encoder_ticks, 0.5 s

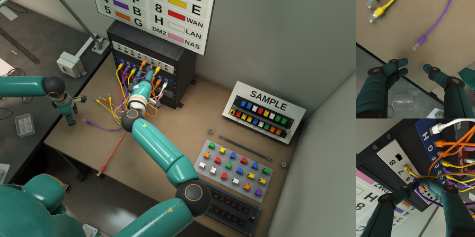R joints 86 50 -77 102 9 -49 -58, 661 -46 298, 91 33 -25, -38 45 -81, 12, tips 0 -7 145, 12 11 143, -12 34 147. L joints 67 55 -64 100 76 -85 98, 453 204 61, -1 1 -100, -76 -65 0, 31, tips 0 25 145, 12 -24 147, -12 -24 147. Torso joints 481. Base. Camera 160 -395 1171, 40 17 -90, 46 -89 3
3024,2622,1172,3209,2151,1489,1387,12,0,-7,145,12,11,143,-12,34,147,2810,2675,1318,3187,2917,1075,3164,31,0,25,145,12,-24,147,-12,-24,147,481,0,0,2048

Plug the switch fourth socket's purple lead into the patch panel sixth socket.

3027,2629,1171,3174,2174,1563,1377,0,0,8,138,12,-10,131,-12,33,147,2823,2616,1296,3108,2901,1092,3026,20,0,19,145,12,-17,147,-12,-17,147,481,0,0,2048
